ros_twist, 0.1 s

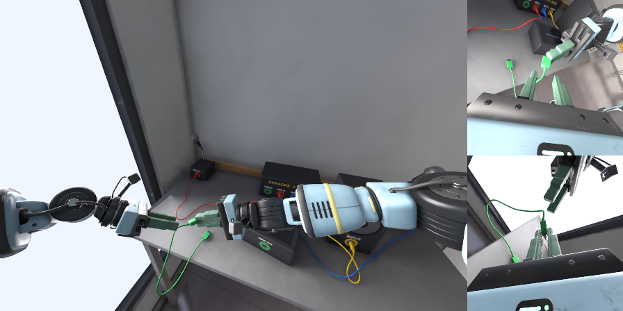R 508 96 977, 14 94 -31, 34 25 91, 11. L 483 170 995, 22 -80 -56, -76 -50 42, 32. Base. Camera 194 0 1364, 88 0 -48, 0 -100 0

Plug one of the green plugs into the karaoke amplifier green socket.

right_twist: {linear: {x: 0.004, y: 0.004, z: -0.005}, angular: {x: 0.00, y: 0.00, z: 0.00}}
right_gripper: {position: 0.000}
left_twist: {linear: {x: 0.000, y: 0.000, z: 0.000}, angular: {x: 0.00, y: 0.00, z: 0.00}}
left_gripper: {position: 0.032}
cmd_vel: {linear: {x: 0.000, y: 0.000}, angular: {z: 0.00}}
